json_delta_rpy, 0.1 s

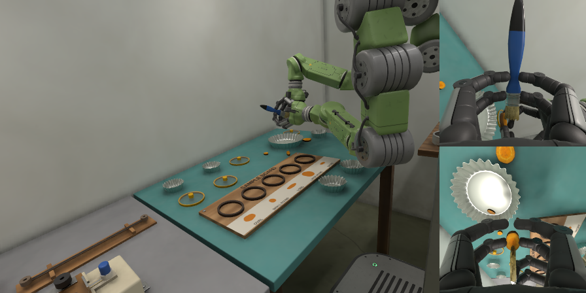R 478 -68 125, 2 21 -98, -100 8 0, 7, tips 18 -13 128, 18 10 126, -18 17 130, -18 -18 130. L 496 21 190, 100 -9 -1, -2 -43 90, 10, tips 18 15 130, 18 -11 130, -18 -17 130, -18 19 130. Base. Camera -169 890 413, 75 -59 -30, -65 -74 -15

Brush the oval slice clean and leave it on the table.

{"left": {"position": {"x": -0.8, "y": -5.4, "z": -1.4}, "grip": 0.00}}
